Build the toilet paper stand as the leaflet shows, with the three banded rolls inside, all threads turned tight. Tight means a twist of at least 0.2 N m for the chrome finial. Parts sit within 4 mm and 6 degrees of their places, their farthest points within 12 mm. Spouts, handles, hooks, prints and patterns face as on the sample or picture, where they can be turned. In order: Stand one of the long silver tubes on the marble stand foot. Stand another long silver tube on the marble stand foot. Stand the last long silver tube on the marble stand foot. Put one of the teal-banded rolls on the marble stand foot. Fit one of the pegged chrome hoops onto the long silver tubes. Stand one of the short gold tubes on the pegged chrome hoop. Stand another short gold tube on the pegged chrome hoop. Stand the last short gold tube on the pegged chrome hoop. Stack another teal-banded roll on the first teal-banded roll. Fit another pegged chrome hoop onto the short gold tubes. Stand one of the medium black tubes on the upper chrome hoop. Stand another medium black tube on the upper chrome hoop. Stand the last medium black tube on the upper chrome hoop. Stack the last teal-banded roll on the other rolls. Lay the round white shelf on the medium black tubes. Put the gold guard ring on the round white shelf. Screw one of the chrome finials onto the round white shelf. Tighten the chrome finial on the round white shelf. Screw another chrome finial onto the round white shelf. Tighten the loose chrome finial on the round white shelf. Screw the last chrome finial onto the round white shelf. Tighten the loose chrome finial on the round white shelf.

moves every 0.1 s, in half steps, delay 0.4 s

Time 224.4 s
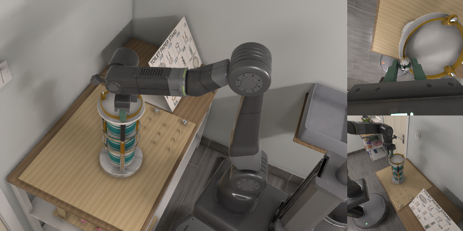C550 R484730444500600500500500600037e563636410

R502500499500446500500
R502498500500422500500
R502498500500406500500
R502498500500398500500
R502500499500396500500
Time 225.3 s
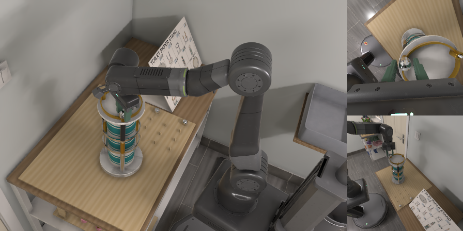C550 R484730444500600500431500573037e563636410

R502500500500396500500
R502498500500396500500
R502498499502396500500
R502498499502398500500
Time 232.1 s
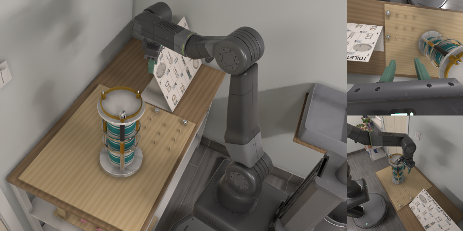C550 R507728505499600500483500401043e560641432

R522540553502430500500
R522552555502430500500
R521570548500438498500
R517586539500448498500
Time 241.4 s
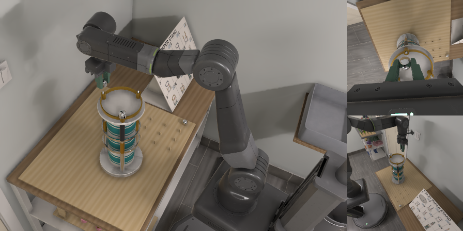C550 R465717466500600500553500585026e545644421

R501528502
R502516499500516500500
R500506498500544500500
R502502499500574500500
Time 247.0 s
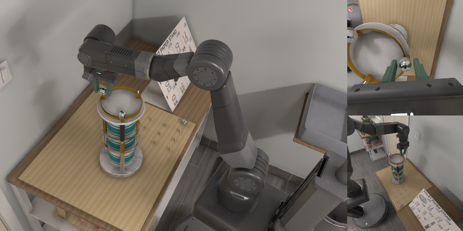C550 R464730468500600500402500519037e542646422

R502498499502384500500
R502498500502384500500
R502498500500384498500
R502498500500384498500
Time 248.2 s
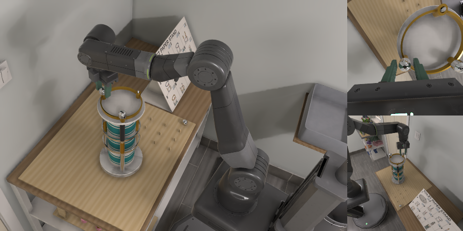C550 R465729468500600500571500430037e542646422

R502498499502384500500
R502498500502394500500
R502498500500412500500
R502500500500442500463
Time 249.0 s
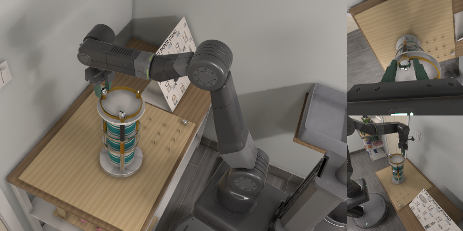C550 R464729468500600500563500578037e542646422

hold
hold
hold
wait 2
R502498500500516500500
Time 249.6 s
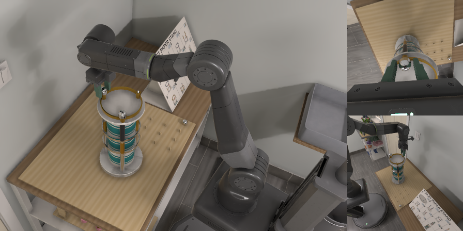C550 R464730468500600500553500585037e542646422

R502498500500544500500
R502498500500574502500
R502498500500598502500
R502498500500612500500
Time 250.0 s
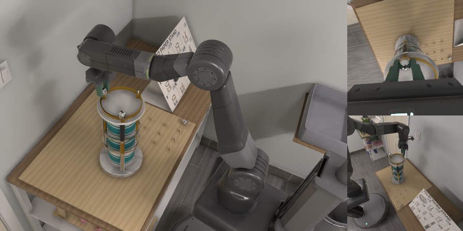C550 R464730468500600500553500585026e542646422

R502498500500616500500
R502498499500616502500
R504498499500618502500
R504498501500618500500
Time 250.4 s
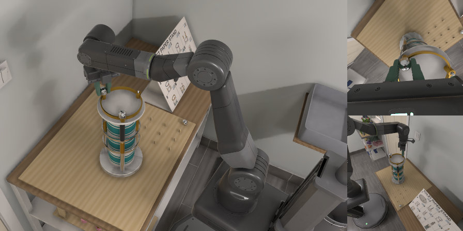C550 R464730468500600500593500537026e542646422

R502498500500616500500
R502498500500616500500
R504498501500618500500
R504498501500618502500
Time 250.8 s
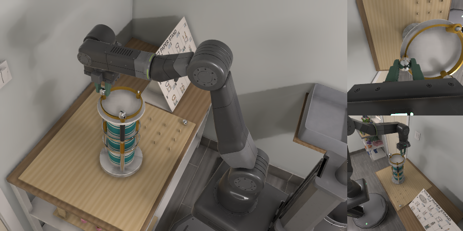C550 R464730468500600500587500451026e542646422

R504498499500616500500
R502498499500616500500
R502498500500616500500
R502498500500616500500
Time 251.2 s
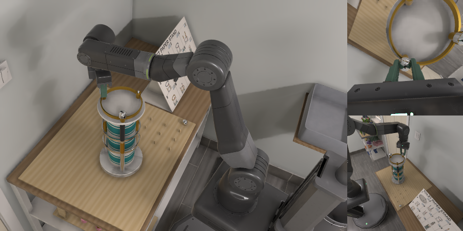C550 R464730468500600500517500401026e541646422

R502498499500618500500
R504498499500618502500
R504498499500616502500
R502498499500616500500
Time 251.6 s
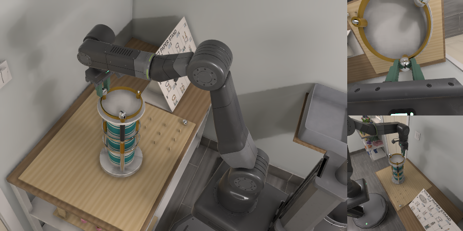C550 R464730468500600500444500417026e541646422

R502500500500618500500
R502498500500618500500
R502498499500616500500
R502498499500616502500
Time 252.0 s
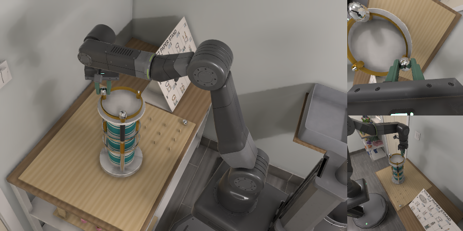C550 R465730468500600500400500503026e542646422

R502498499500616502500
R502498500500606500500
R502498500500588500500
R502498500500560500500
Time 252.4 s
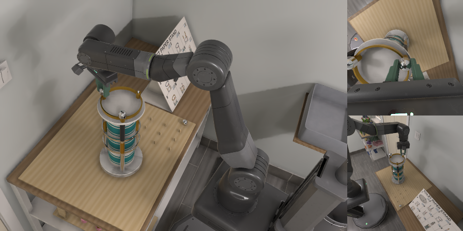C550 R464730468500600500431500572026e541646422

R502498500500526500500
hold
hold
R502498499500500500511
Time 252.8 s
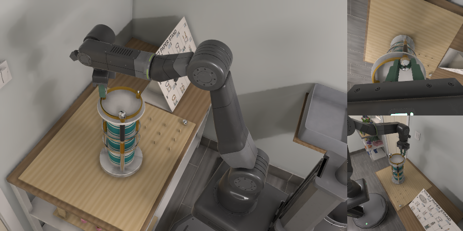C550 R464730468500600500508500600026e541646422

hold
hold
hold
R502498500500494500500
R502498500500470500500
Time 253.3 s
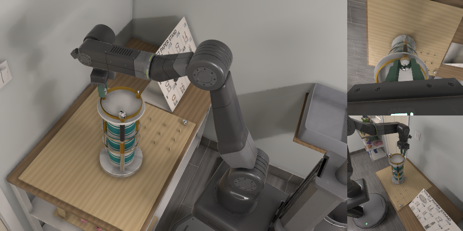C550 R464730468500600500514500599026e541646422

R502500499502442500500
R502500499502414500500
R502498499500394500500
R502498500500384500500
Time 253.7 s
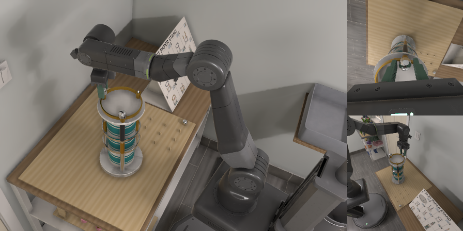C550 R464730468500600500509500600037e541646422

R504498501500382500500
R504498499500384500500
R502498499500384500500
R502498500500384500500
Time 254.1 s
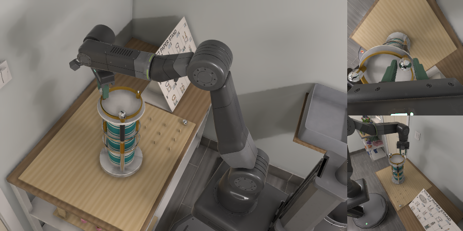C550 R464730468500600500443500582037e542646422

R502500500500384500500
R502500499500384500500
R502498499502382500500
R502498499502382500500
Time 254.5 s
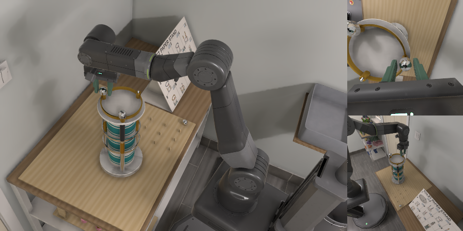C550 R464730468500600500400500508037e542646422

R502498499500384500500
R502498500500384498500
R502498500502384500500
R502500499500384500500
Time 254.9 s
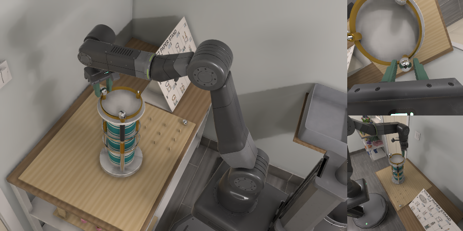C550 R465730468500600500431500428037e542646422

R502498499500384500500
R502498500502382500500
R502498500502382500500
R502498499500384500500
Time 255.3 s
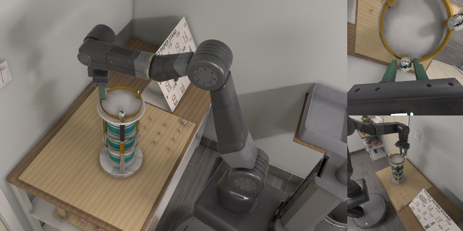C550 R464730468500600500512500401037e542646422

R502500499500384500500
R502500499502384500500
R502498499502384500500
R502498500500384500500
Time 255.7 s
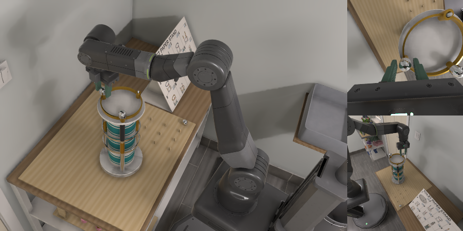C550 R464730468500600500585500447037e542646422

R502498500500386500500
R502498500500402500500
R502498499500426500463
R502498499500458500500
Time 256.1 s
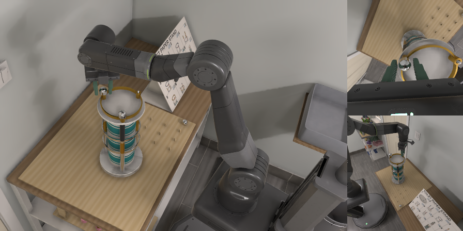C550 R464730468500600500595500532037e542646422

hold
hold
hold
hold
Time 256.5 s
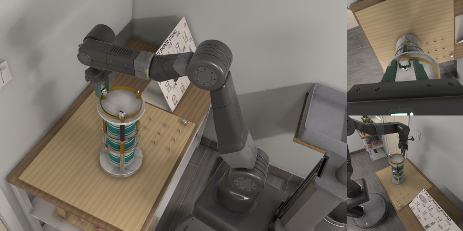C550 R464730468500600500555500583037e541646422

R504498501500506500500
R504498501500530500500
R502498500500558500500
R502498499500588500500
R502500499500608500500
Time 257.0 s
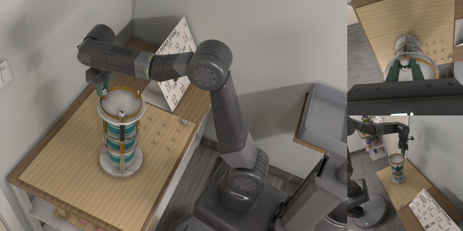C550 R464730468500600500554500584025e541646422

R502500500500614500500
R502500500500616500500
R504498501500616500500
R504498499500616500500
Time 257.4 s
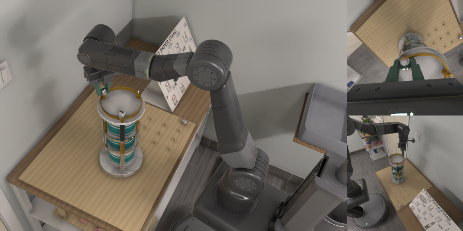C550 R464730468500600500589500546025e541646422

R502498499500618500500
R502500500500618500500
R502500500500616500500
R502500500500616500500
